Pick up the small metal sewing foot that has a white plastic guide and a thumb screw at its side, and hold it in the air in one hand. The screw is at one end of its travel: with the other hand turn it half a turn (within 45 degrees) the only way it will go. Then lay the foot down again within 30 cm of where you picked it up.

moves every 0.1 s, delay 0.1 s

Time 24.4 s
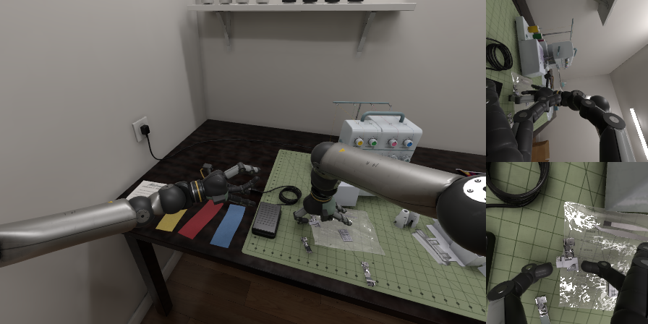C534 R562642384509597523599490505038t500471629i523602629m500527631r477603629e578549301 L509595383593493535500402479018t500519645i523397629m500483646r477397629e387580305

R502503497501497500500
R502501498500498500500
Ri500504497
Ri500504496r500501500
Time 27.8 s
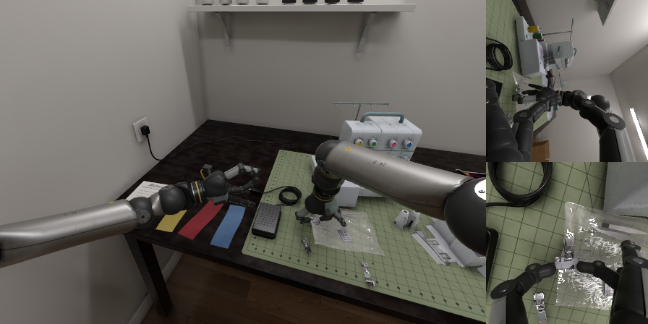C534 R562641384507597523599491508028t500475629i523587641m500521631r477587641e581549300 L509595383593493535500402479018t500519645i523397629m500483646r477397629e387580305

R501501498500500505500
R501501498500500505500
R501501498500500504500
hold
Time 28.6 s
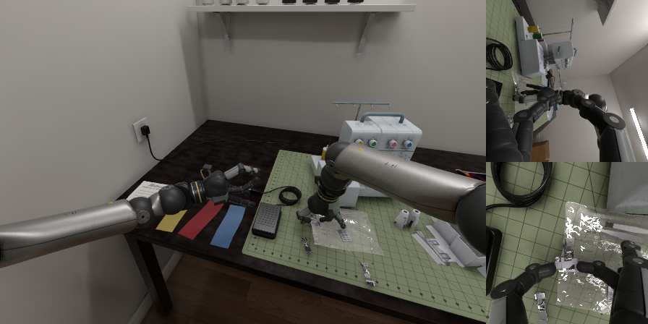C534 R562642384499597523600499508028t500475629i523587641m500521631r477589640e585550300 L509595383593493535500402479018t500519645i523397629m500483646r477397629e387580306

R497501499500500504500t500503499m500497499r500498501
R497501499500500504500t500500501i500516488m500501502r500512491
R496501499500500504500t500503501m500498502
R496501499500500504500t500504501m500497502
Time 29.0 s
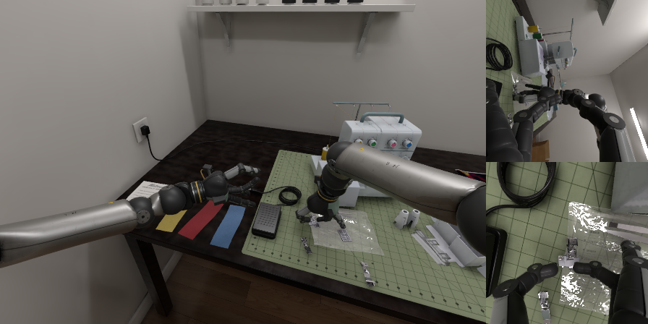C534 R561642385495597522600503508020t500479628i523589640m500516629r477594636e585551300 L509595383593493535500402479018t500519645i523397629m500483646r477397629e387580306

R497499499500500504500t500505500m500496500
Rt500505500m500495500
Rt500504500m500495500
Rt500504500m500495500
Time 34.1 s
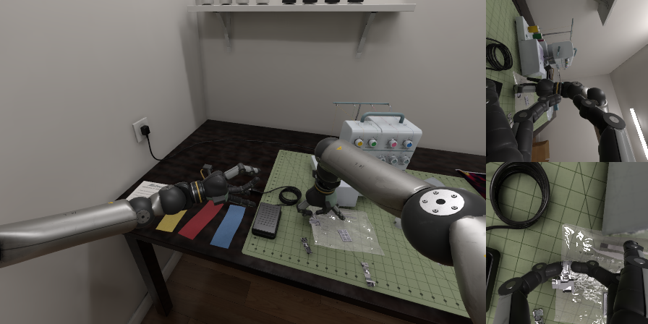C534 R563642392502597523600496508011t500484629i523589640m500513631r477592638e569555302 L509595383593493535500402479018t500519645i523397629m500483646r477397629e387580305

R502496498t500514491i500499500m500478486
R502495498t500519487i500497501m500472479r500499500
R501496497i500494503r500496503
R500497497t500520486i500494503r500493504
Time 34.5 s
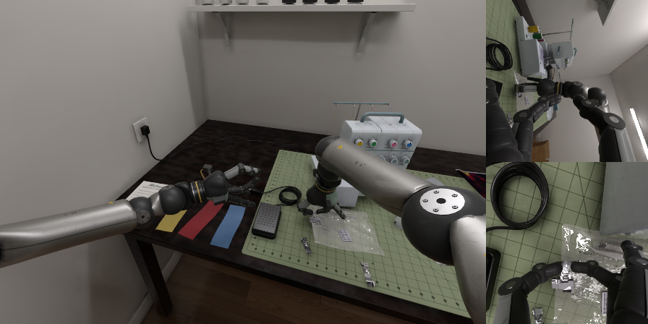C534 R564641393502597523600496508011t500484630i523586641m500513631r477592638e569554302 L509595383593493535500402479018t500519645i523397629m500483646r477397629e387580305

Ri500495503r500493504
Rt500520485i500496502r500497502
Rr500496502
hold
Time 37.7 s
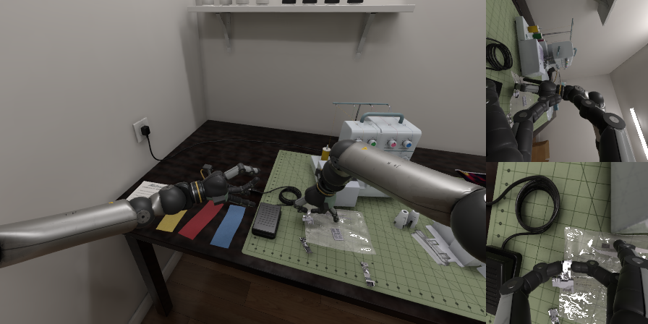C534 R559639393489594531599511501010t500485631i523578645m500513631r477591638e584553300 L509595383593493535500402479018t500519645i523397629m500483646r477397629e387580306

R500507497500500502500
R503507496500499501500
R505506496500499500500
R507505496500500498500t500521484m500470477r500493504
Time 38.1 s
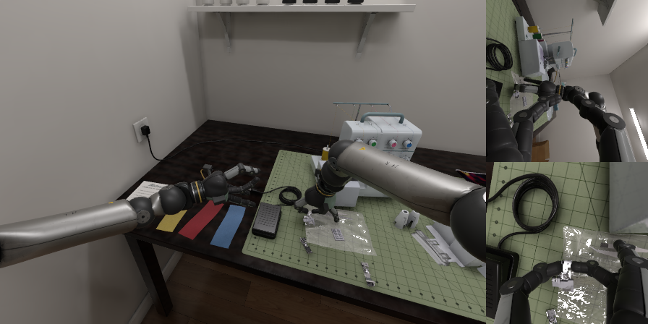C534 R560640393493595531600507501010t500485631i523578645m500513631r477588639e584552300 L509595383593493535500402479018t500519645i523397629m500483646r477397629e387580306

R508505496500501498500
R508504496500501498500r500494503 L501499499
R509503496500500497500
R509502498500498498500
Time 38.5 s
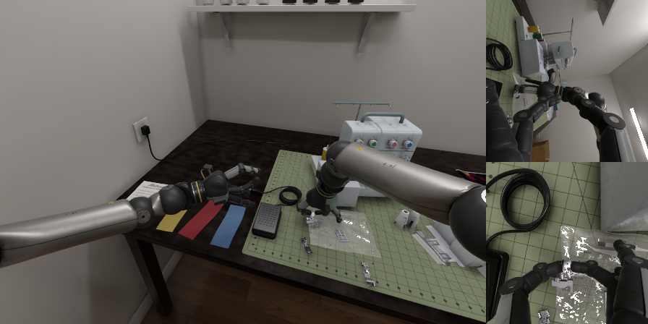C534 R562640392499595531600501501010t500484632i523578645m500512631r477583642e583552300 L509595383593493535500402479018t500519645i523397629m500483646r477397629e387580306

R508501500500497500500t500522483r500496502
R505501500
hold
hold
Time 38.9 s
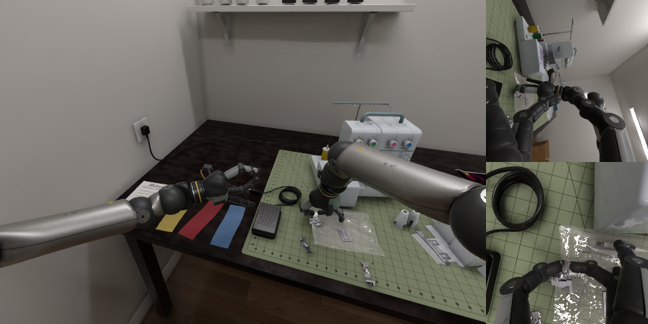C534 R565641392500595531600499503010t500484632i523578645m500511631r477581643e583552300 L509595383593493535500402479018t500519645i523397629m500483646r477397629e387580306

R501502499499500501500t500521483i500499501m500473480r500496502
R501503498497500500500t500518486i500498501m500478486
R500505497496500499500t500515489m500484493 L501499499
R500506497495500499500t500508494m500497502r500496502
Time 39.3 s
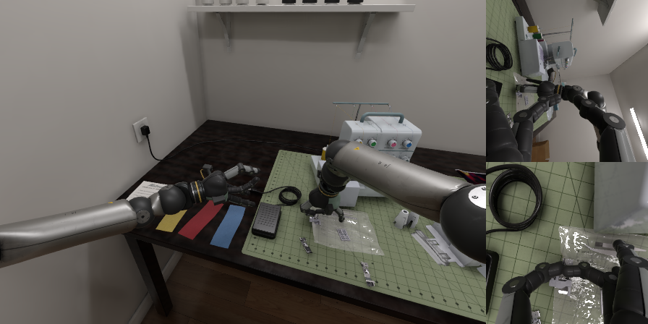C534 R565641392501596528600498503000t500488630i523577645m500502623r477580643e581552301 L509595383593493535500402479018t500519645i523397629m500483646r477397629e387580306

R500505497495500499500t500507496m500498503r500496502
R500504497497500500500t500506496m500499503r500496502
R500503497498500501500t500506496i500501500m500499502e483512502
Ri500501499m500499502r500496502
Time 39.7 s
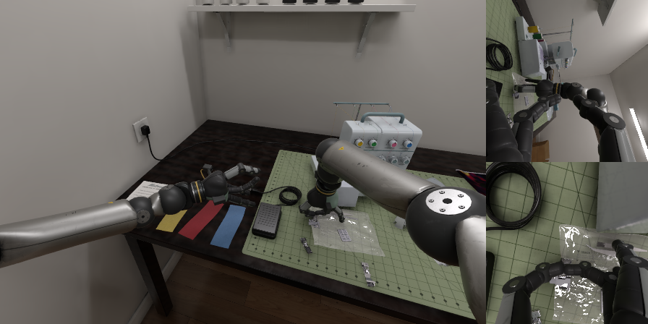C534 R565642392504597523600495504000t500488630i523576646m500502627r477581643e571554302 L509595383593493535500402479018t500519645i523397629m500483646r477397629e387580306

Rt500502497i500507496m500503502r500503499
Rt500497499i500516491m500509503r500511494
Rt500493500i500518489m500513503r500517489
Ri500515491r500515490
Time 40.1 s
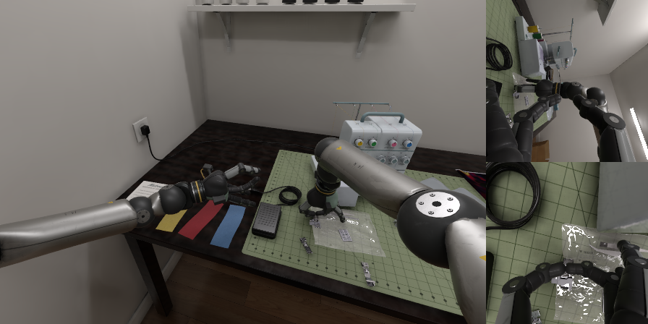C534 R565642392504597522600495504001t500488629i523586641m500507629r477587640e568556302 L509595383593493535500402479018t500519645i523397629m500483646r477397629e387580306

Rt500495500i500511492m500507501r500512491
Ri500507495r500507494
Ri500506495r500504497
hold
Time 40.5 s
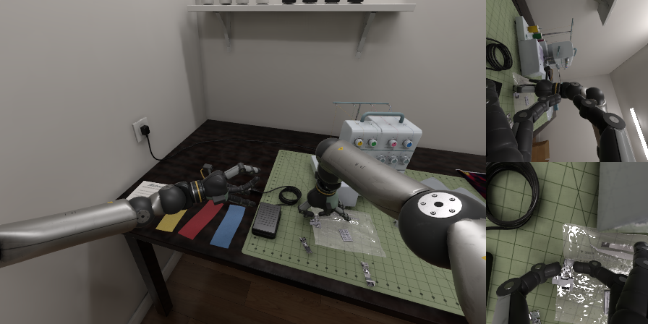C534 R565643392503598522600496503016t500483629i523600632m500516630r477601630e569556302 L509595383593493535500402479018t500519645i523397629m500483646r477397629e387580305

Rt500499500
hold
hold
R501498496500503500500t500497500m500503500
R501498495500506499500t500495500m500505500
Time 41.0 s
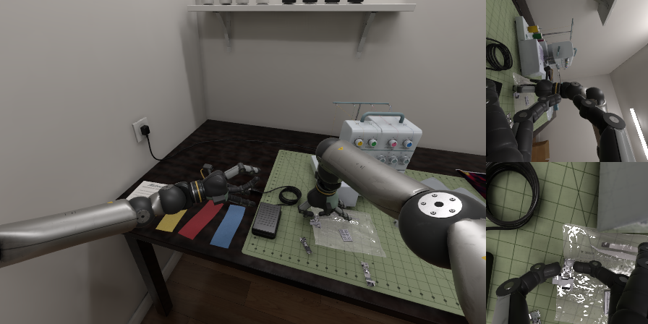C534 R565642392503598522600496503016t500482629i523602629m500516630r477603629e569556302 L509595383593493535500402479018t500519645i523397629m500483646r477397629e387580305

R500499492500507499500m500505500
R498500490501508499500
R499501490501508499500
R499502492500507499500
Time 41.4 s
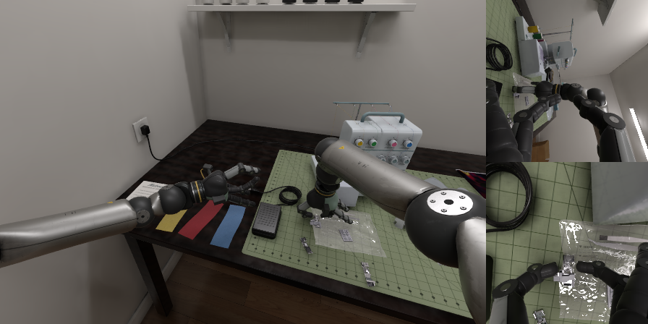C534 R565642390507597522600495493025t500478629i523602629m500521631r477603629e572555302 L509595383593493535500402479018t500519645i523397629m500483646r477397629e387580305

R499503494500504500500
R499503496
R498501497
R496500498
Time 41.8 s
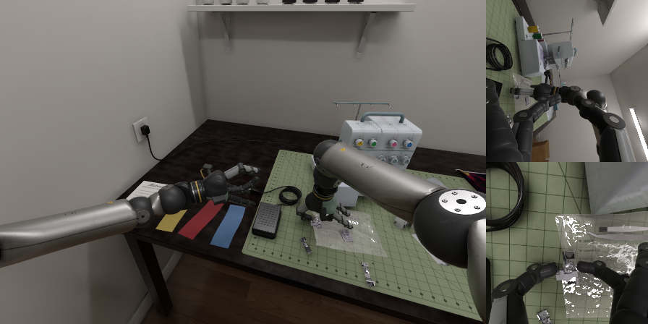C534 R564644388509597522599494486026t500477629i523602629m500521631r477603629e574555302 L509595383593493535500402479018t500519645i523397629m500483646r477397629e387580305

R495499499
R494499499
R494499499
R495499499
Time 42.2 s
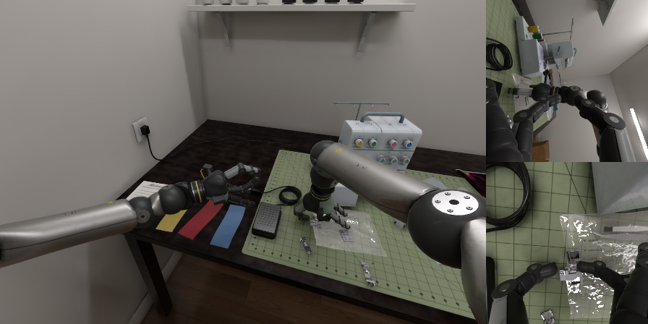C534 R562644388509597522599494487026t500477629i523602629m500522631r477603629e571556302 L509595383593493535500402479018t500519645i523397629m500483646r477397629e387580305

R497499498
R498499498
R499499498
hold
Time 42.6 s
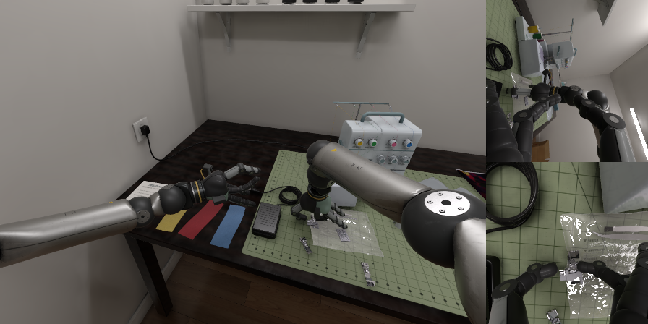C534 R560644388509597522599494487026t500477629i523602629m500522631r477603629e570556302 L509595383593493535500402479018t500519645i523397629m500483646r477397629e387580305

hold
hold
Li500501501r500501501
Lt500496502i500512510m500502502r500512510
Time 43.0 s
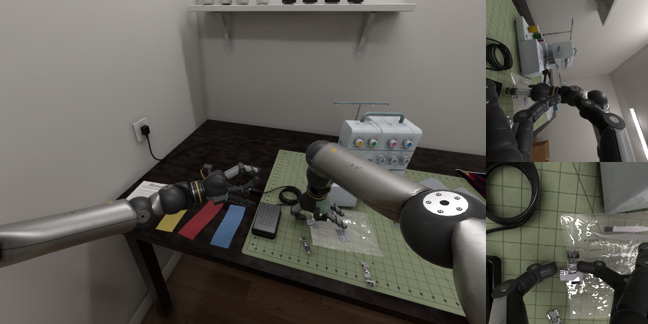C534 R560644388509597522599494487026t500477629i523602629m500522631r477603629e569556302 L509595383593493535500402479018t500519645i523397629m500483646r477397629e387580305

Lt500474500i500541524m500504506r500541524
Lt500454492i500570527m500506507r500570527
Lt500446484i500578519m500506507r500578519
Li500557507m500506503r500557507
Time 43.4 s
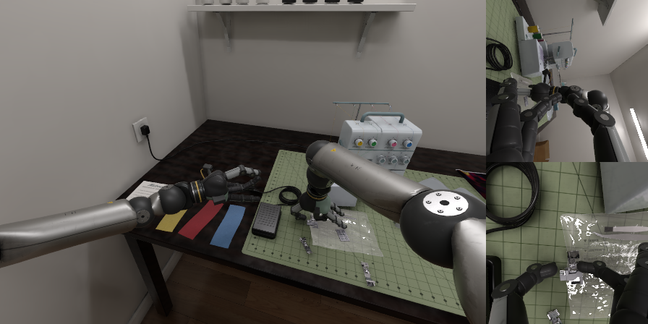C534 R560644388509597522599494487026t500477629i523602629m500522631r477603629e569556302 L509595383593493535500402479000t500502647i523429649m500485652r477429649e387580305

Lm500511500
Lt500485490i500516498m500509500r500515498
Lt500492494i500511496m500518496r500511496
Lt500501497i500511484m500524485r500511484
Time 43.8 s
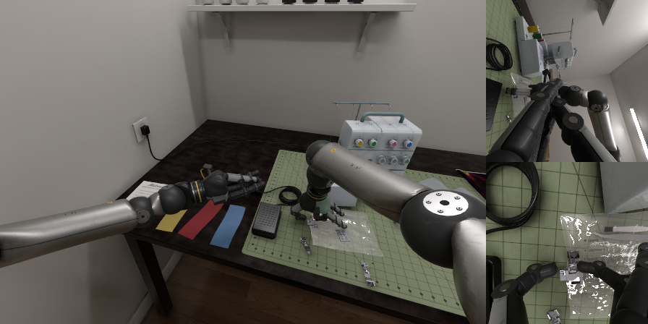C534 R560644388509597522599494487026t500477629i523602629m500522631r477603629e569556302 L509595383593493535500402479000t500480643i523485657m500469658r477485657e387580305

Lt500512500i500505466m500523466r500506466
Lt500519501i500499458m500514454r500499458
Lt500517501i500491470m500513463r500491470
Lt500515503m500513472
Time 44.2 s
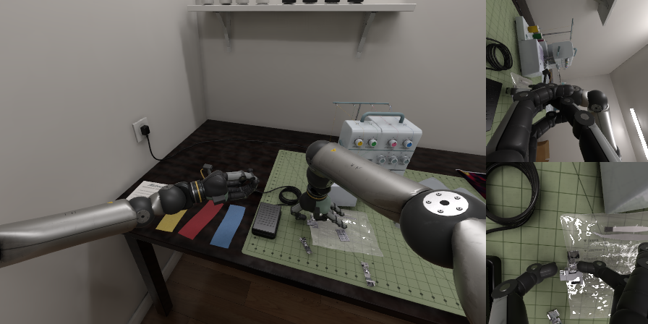C534 R560644388509597522599494487026t500477629i523602629m500522631r477603629e569556302 L509595383593493535500402479000t500484640i523498626m500473641r477499626e387580305

Lt500509500
Lt500505500i500496497m500499496r500497497
Lt500502499i500498496m500501496r500498496
Lt500499500m500501496e502506499
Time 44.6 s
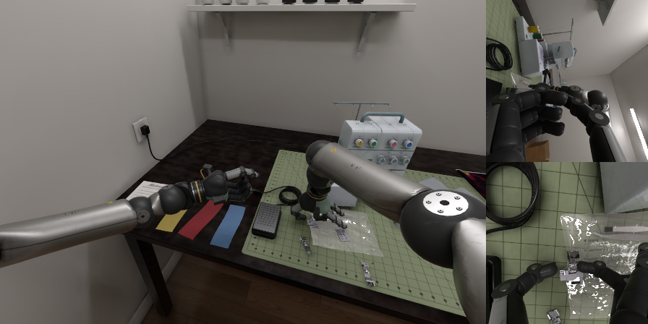C534 R560644388509597522599494487026t500477629i523602629m500522631r477603629e569556302 L509595383593493535500402479000t500499643i523490611m500486613r477490611e387580305

Lt500500501m500502497e502511497
Le502512496
Le503513496
Rt500503500m500499500 Lt500500501e503513496
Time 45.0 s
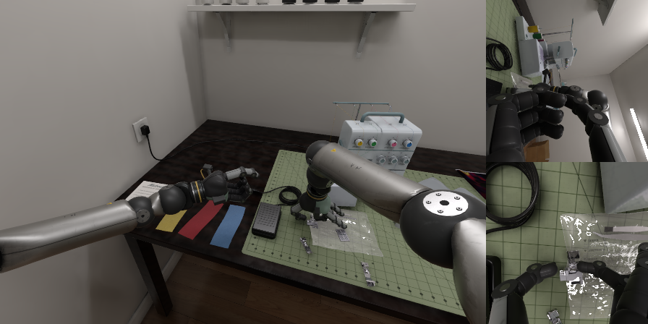C534 R560644388509597522599494487026t500477629i523602629m500522631r477603629e569556302 L509595383593493535500402479000t500500644i523489608m500488609r477489608e387583304

R501498498t500504500m500495500 L501500496499499501500t500499501m500501500
R502496498500499499500t500503499i500498502m500497499r500499501 L503500491498499503500
R504495500i500495504m500497499r500496503 L505500486496498505500
R506496501500498498500t500502500i500494505r500495504 L508500481494498507500
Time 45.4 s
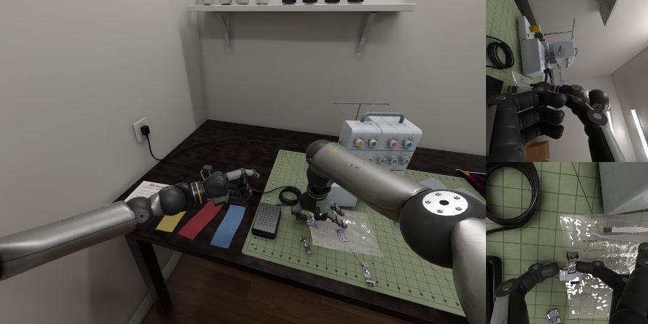C534 R560644389509597522599494487021t500480629i523602629m500519631r477603629e569556302 L509596381593495536502402481000t500500645i523489608m500489609r477489608e387586302

R507498502499498498500t500502500i500494505r500495504 L512502476491497509500
R507499503500498499500t500500501i500504497m500499501r500503497 L517505472490495510500
R505501502t500500499i500504497m500498500r500503497 L522509471490494511500
R505503500500499499500t500500501i500505496m500500501r500505496e488507500 L528511471489495512500
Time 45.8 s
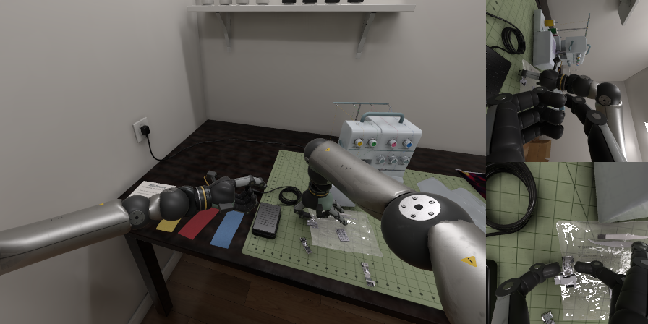C534 R562643391510597521599491490019t500481629i523597634m500518630r477598633e564558303 L515598372591511541515401494000t500500645i523489608m500489609r477489608e385582302

R502504499i500502498m500499500e489506499 L534514475489494512500
Re494504500 L535515481490494511500
R501500497 L537517486490494511500
Ri500502498 L539519490489493512500
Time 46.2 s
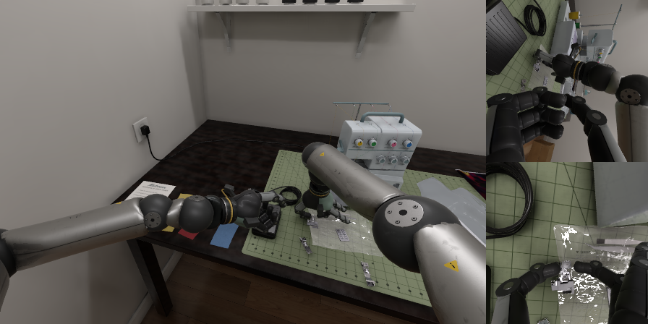C534 R563644392511597521599491491018t500481629i523601631m500517630r477603629e561559303 L528604362583532545530405512000t500500645i523489608m500489609r477489608e394586310

Rt500500499i500503497 L538520495490492512500
L537521499490492512500
L537522502490492512500
L535523504491492511500
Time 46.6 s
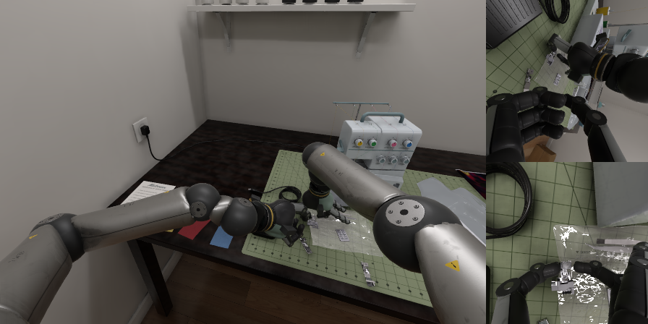C534 R563644392511597521599491491018t500481629i523600631m500517630r477603629e561559303 L544614361571553547543415530000t500500645i523489608m500489609r477489608e417589323

L532524506491491511500
L529524507491491512500
L526522507492491512500
L521520507493492511500
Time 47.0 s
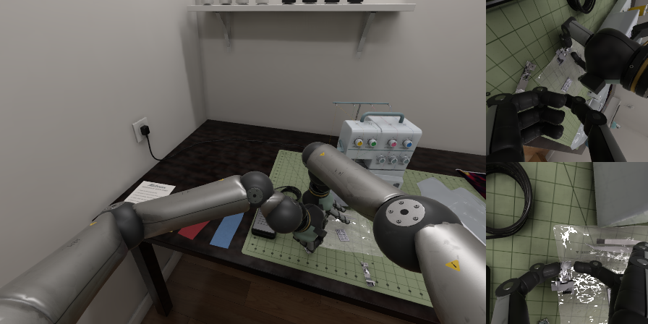C534 R563644392511597521599491491018t500481629i523600631m500517630r477603629e561559302 L558625364555570546551428548000t500500645i523489608m500489609r477489608e444588330

L516518506494493509500
R500499497 L512516505495494507500
L509514504497496504500
L507512504499498502500e514505495
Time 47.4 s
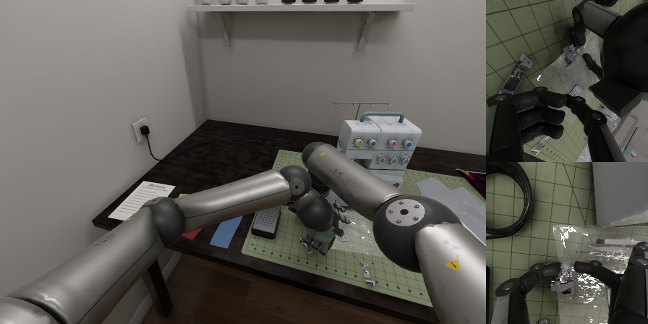C534 R563644392511597521599491491018t500481629i523600631m500517630r477603629e560559302 L565634367540580544554441560000t500500645i523489608m500489609r477489608e462585330

L504509503499499501500e508507495
L502506501
L501502500
hold
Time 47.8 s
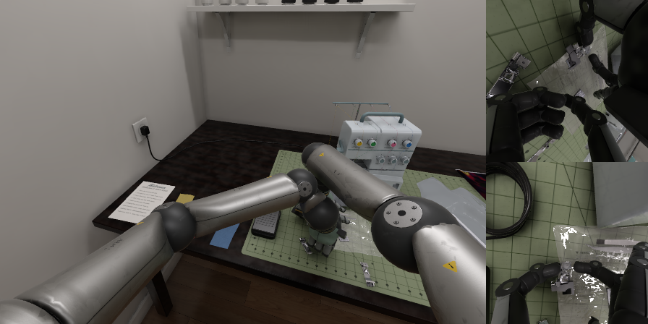C534 R563645392511597521599491491018t500481629i523600631m500517630r477603629e560559302 L567639369538582543554443562000t500500645i523489608m500489609r477489608e466588329

R500499496
hold
hold
hold
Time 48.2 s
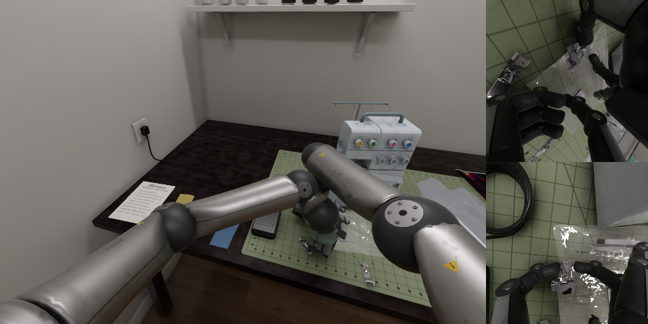C534 R563645392511597521599491491018t500481629i523600631m500517630r477603629e560559302 L567639369538582543554443562000t500500645i523489608m500489609r477489608e466588329

hold
hold
L499499499
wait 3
R499499497 L499503499
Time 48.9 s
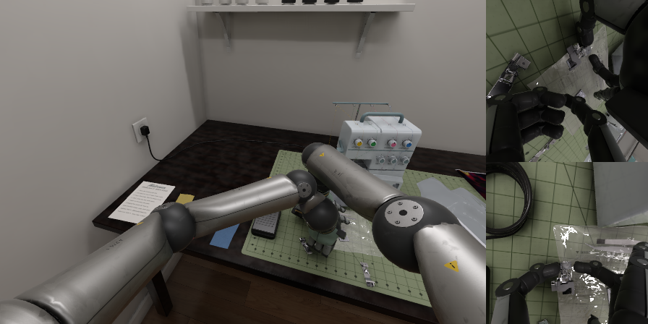C534 R563645392511597521599491491018t500481629i523600631m500517630r477603629e560559302 L567639369538582543554443562000t500500645i523489608m500489609r477489608e466588329

L497506500
L497507500
L498506499
R500499496 L499505499
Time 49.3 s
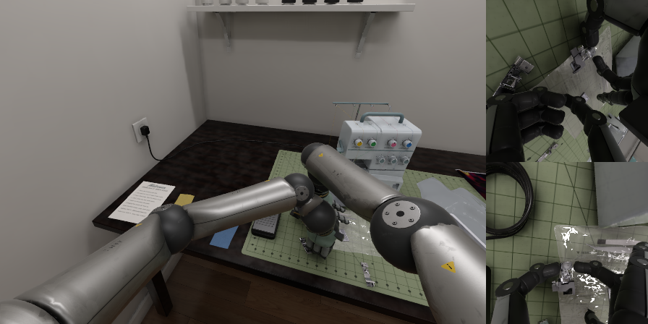C534 R563645392511597521599491491018t500481629i523600631m500517630r477603629e560559302 L566642369538582543554443562000t500500645i523489608m500489609r477489608e465589328

L499505499
hold
hold
hold
hold
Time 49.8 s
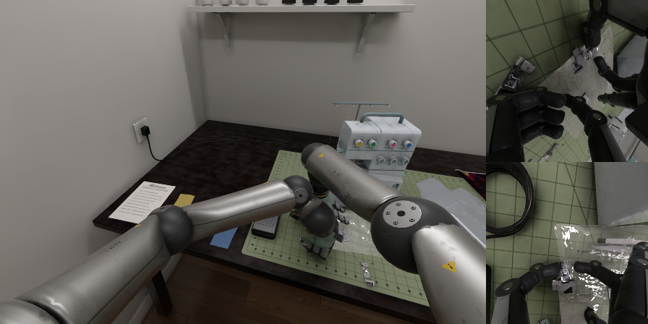C534 R563645392511597521599491491018t500481629i523600631m500517630r477603629e560559303 L566642369538582543554442562000t500500645i523489608m500489609r477489608e464589329

Rt500501500i500502498m500499500
Rt500505500m500495500
hold
Rm500495500
Rt500499500m500499500
Rt500501499i500502498m500496498r500498501
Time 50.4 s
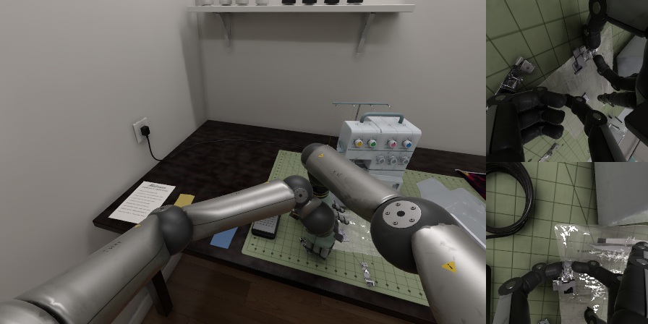C534 R563645392511597521599491491012t500484629i523599632m500514631r477603629e560559303 L566642369538582543554442562000t500500645i523489608m500489609r477489608e464589329

Rt500503498i500498501m500494497r500495505
R500497497i500496503r500494505 Lt500499500
R500495497i500495504r500494505
R501494497r500494505
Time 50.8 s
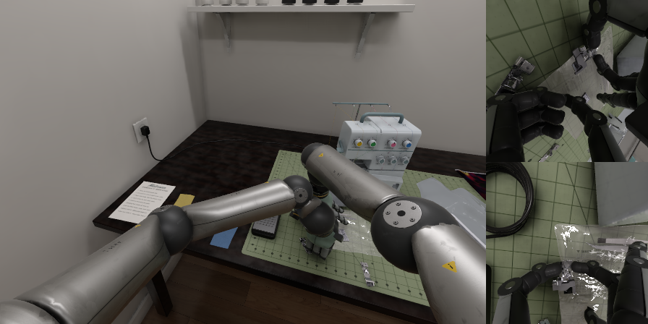C534 R563644392511597521599491491012t500484629i523595636m500513631r477599632e560559303 L566642369538582543553442562000t500500645i523489608m500489609r477489608e464589329

R501494497i500499501r500494505
R501494498r500493505
R500495498r500496503
hold
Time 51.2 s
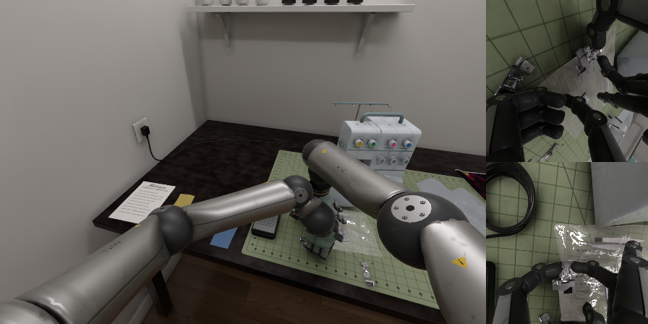C534 R563642392511597521599491491012t500484629i523591638m500513631r477593638e561557303 L566642369538582543554442562000t500500645i523489608m500489609r477489608e464589329

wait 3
Lt500498501
hold
R500500498
Lt500499500
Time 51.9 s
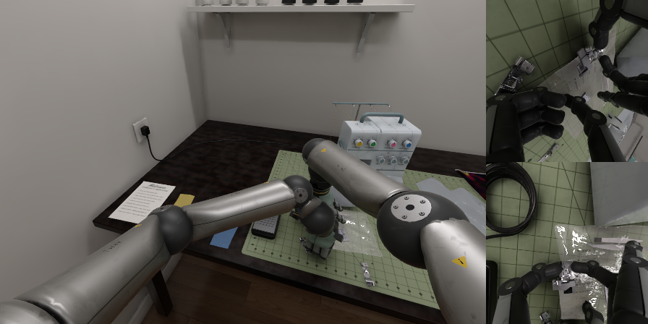C534 R563642392511597521599491491012t500484629i523592638m500513631r477591639e561557303 L566642369538582543553442562000t500500645i523489608m500489609r477489608e464589329

hold
hold
R500499497t500506497m500490495r500501499
R500498497t500509495m500486492
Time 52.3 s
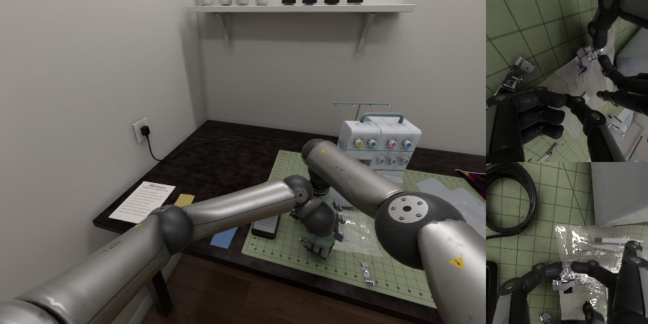C534 R563642392511597521599491491012t500484629i523592638m500513631r477591639e561557303 L566642369538582543553442562000t500499645i523489608m500489609r477489608e464589329

R500498499t500510494i500499501m500484491r500499500
R500499500501500500500i500498501r500497502
R499499501r500494503
R499498502501500500500i500499501r500494504 Lt500500499
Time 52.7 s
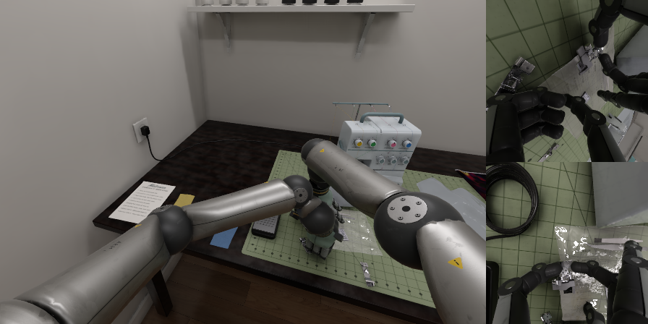C534 R563642392511597522599491491012t500484629i523590639m500513631r477589640e561557303 L566642369538582543553442562000t500500645i523489608m500489609r477489608e464589329

R497498502502500500500t500511494i500496502
R498498502r500495502e500499501
R500498502i500497502r500498501e497500499
R498498501501500500500i500496502m500483490e495502500
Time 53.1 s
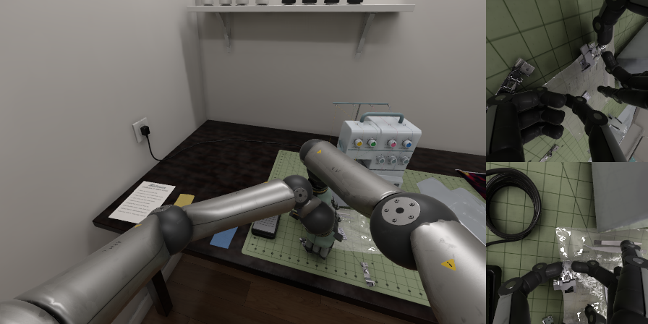C534 R562641394511597523599490491011t500485629i523586642m500514632r477582644e559558303 L566642370538582544553442562000t500501645i523489608m500489609r477489608e464589329

R498498501i500496502m500482489r500498501 Lt500497499
R499499501i500498501r500498501
R499499500501500500500i500498501 Lt500496499
Lt500495499
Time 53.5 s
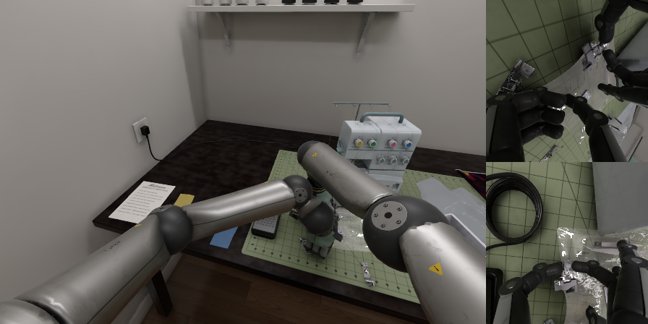C534 R561641395511596524599490491011t500485629i523583643m500514632r477581644e557559303 L566642370538582544553442562000t500503646i523489608m500489609r477489608e464589329

hold
Lt500494498
R499498498 L501504497t500493497
hold
Lt500493497
R500499496
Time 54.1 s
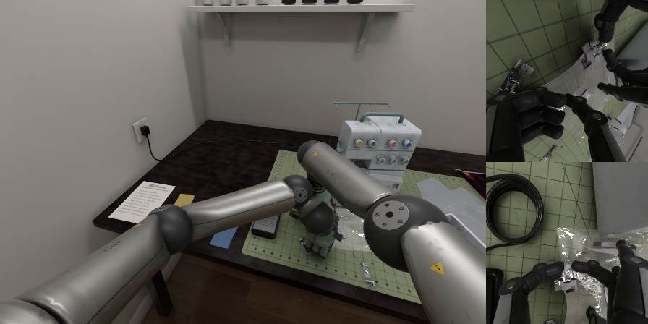C534 R561641395512596524599490491011t500485629i523582644m500514632r477581644e557559303 L566642370538582544553442562000t500502646i523489608m500489609r477489608e464589329

R501499494 Lt500492496
R502499493
R502499492
R502499492 Lt500492496
